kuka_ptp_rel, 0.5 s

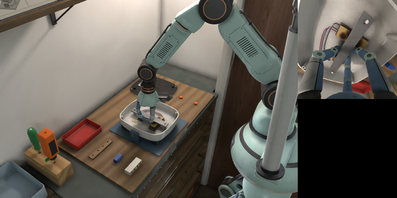R joints -18 32 109 -4 32 -68, 439 151 78, 1 0 -100, 0 100 0, 27, tips 0 -28 149, 15 10 150, -15 10 149. Torso joints 299. Base. Camera -89 901 892, 45 -65 -61, -82 -57 0

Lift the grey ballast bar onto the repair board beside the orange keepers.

PTP_REL {A1 -0.04, A2 -1.27, A3 0.06, A4 0.12, A5 1.19, A6 -0.10}
GRIP(11.1)
SET_thumb({thumb_x 0.0, thumb_y 0.9, thumb_z 0.0})
SET_middle({middle_x 0.3, middle_y -1.5, middle_z 0.1})
